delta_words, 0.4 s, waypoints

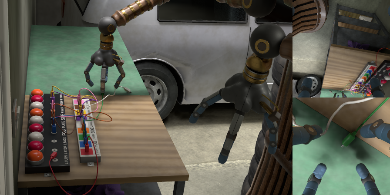R -119 840 1946, 0 100 0, -100 0 0, 95, tips 0 -57 179, 58 0 179, 0 58 179, -58 0 179. L 286 562 1051, -9 98 19, -35 15 -93, 195, tips 0 110 179, 110 0 179, 0 -110 179, -110 0 179. Base. Camera 885, 4 42 91, 100 -10 0

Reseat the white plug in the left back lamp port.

R right 2 down 2 away 10 open 1t500500500i500500500m500500500r500500500 B500500500
